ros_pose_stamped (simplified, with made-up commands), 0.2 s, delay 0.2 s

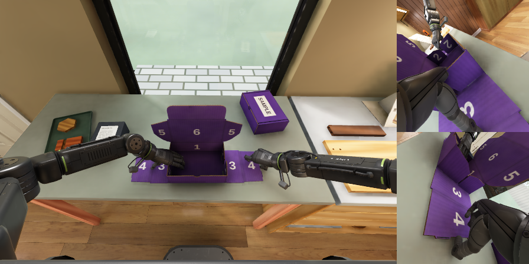R 464 -239 861, 25 1 -97, 49 86 14, 28, tips 12 11 90, 13 67 91, 6 36 62, -8 33 55, -18 33 50. L 443 127 865, 2 -2 -100, -2 100 -2, 81, tips 13 24 95, 18 -102 96, 3 -103 97, -10 -103 94, -24 -100 76. Base. Head 0 52. Camera 124 -1 1520, 62 0 -79, 0 -100 0
right_pose: {position: {x: 0.4641, y: -0.2389, z: 0.8614}, orientation: {x: 0.261, y: 0.957, z: 0.040, w: 0.119}}
right_gripper: {position: 0.0284}
right_thumb: {thumb_x: 0.0120, thumb_y: 0.0108, thumb_z: 0.0904}
right_index: {index_x: 0.0130, index_y: 0.0673, index_z: 0.0912}
right_middle: {middle_x: 0.0056, middle_y: 0.0364, middle_z: 0.0622}
right_ring: {ring_x: -0.0084, ring_y: 0.0335, ring_z: 0.0552}
right_little: {little_x: -0.0177, little_y: 0.0330, little_z: 0.0497}
left_pose: {position: {x: 0.4435, y: 0.1271, z: 0.8648}, orientation: {x: -0.011, y: 1.000, z: -0.008, w: 0.008}}
left_gripper: {position: 0.0806}
left_thumb: {thumb_x: 0.0128, thumb_y: 0.0241, thumb_z: 0.0954}
left_index: {index_x: 0.0177, index_y: -0.1022, index_z: 0.0959}
left_middle: {middle_x: 0.0033, middle_y: -0.1031, middle_z: 0.0970}
left_ring: {ring_x: -0.0103, ring_y: -0.1034, ring_z: 0.0940}
left_little: {little_x: -0.0241, little_y: -0.0997, little_z: 0.0762}
base: {forward: 0.0000, left: 0.0000, turn_left: 0.000}
head: {pan: 0.001, tilt: 0.908}

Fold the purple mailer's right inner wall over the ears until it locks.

right_pose: {position: {x: 0.4652, y: -0.2303, z: 0.8621}, orientation: {x: 0.261, y: 0.957, z: 0.041, w: 0.118}}
right_gripper: {position: 0.0278}
right_thumb: {thumb_x: 0.0137, thumb_y: 0.0116, thumb_z: 0.0907}
right_index: {index_x: 0.0127, index_y: 0.0674, index_z: 0.0911}
right_middle: {middle_x: 0.0056, middle_y: 0.0366, middle_z: 0.0617}
right_ring: {ring_x: -0.0085, ring_y: 0.0335, ring_z: 0.0553}
right_little: {little_x: -0.0174, little_y: 0.0330, little_z: 0.0497}
left_pose: {position: {x: 0.4414, y: 0.1289, z: 0.8530}, orientation: {x: -0.011, y: 1.000, z: 0.003, w: 0.001}}
left_thumb: {thumb_x: 0.0126, thumb_y: 0.0222, thumb_z: 0.0964}
left_index: {index_x: 0.0176, index_y: -0.1022, index_z: 0.0964}
left_middle: {middle_x: 0.0023, middle_y: -0.1001, middle_z: 0.0988}
left_ring: {ring_x: -0.0104, ring_y: -0.1034, ring_z: 0.0940}
left_little: {little_x: -0.0238, little_y: -0.1000, little_z: 0.0765}
base: {forward: 0.0000, left: -0.0001, turn_left: -0.001}
